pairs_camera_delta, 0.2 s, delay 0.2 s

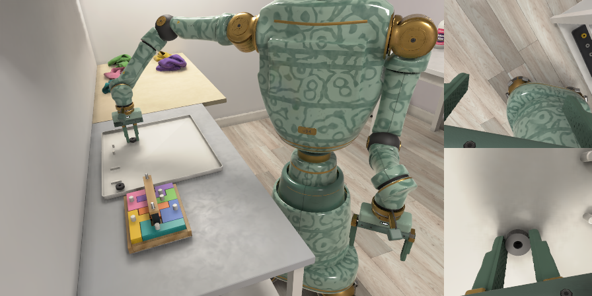R -367 -39 1290, 6 86 50, -94 22 -26, 27. L 403 259 816, 7 86 51, -89 -18 42, 110. Base. Camera 1373, -7 -86 -51

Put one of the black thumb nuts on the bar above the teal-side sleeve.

R: position x=+1 y=-38 z=-40 rotation rx=+0.1 ry=-2.0 rz=-1.5 grip=-27 | L: position x=+0 y=+0 z=+0 | base forward=+0 left=+0 turn_left=+0.0
